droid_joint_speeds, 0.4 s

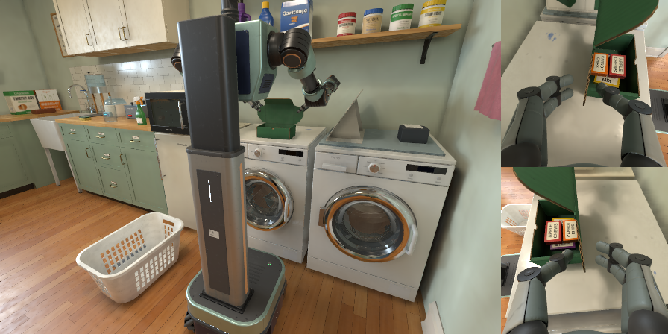R joints 52 7 53 54 -97 7, 678 -131 1015, 10 74 -66, 99 -7 7, 33, tips 0 -25 145, 12 25 147, -12 24 146. L joints 49 9 57 55 -97 10, 677 147 1015, 14 -74 -66, -99 -12 -8, 33, tips 0 26 145, 12 -24 146, -12 -24 146. Torso joints 745. Base. Camera -800 -468 1195, 85 40 -35, 42 -91 -3

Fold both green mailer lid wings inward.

[0.00, 0.00, 0.00, 0.00, 0.00, 0.00, 0.85, 0.000, 0.013, 0.000, 0.000, -0.016, 0.000, 0.000, -0.016, 0.000, 0.00, 0.00, 0.00, 0.00, 0.00, 0.00, 0.84, 0.000, -0.015, 0.000, 0.000, 0.012, 0.000, 0.000, 0.011, 0.000, 0.000, 0.000, 0.000, 0.000]
